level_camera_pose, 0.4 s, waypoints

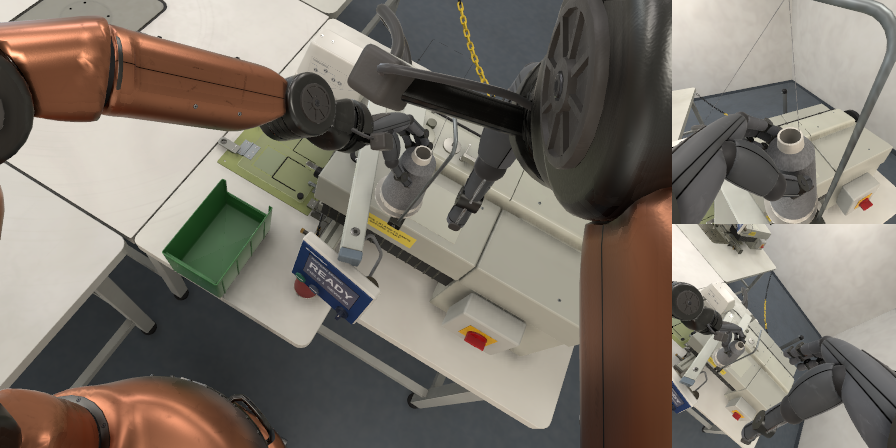R 147 255 173, 0 100 0, 50 0 87, 81, tips 13 -10 103, 18 89 104, 3 90 105, -11 90 102. L 193 525 342, 61 69 -38, -53 1 -85, 46, tips 13 -12 105, 18 -70 105, 3 -71 105, -11 -67 102. Camera 1121, 14 90 42, 99 -15 0
R537564293500600500550500587081t500500500i500500500m500500500r500500500 L548631335561569462447501415046t500500500i500500500m500500500r500500500

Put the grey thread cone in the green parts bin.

L548616335562569463448501415032t501474494i500516498m500509499r500504499
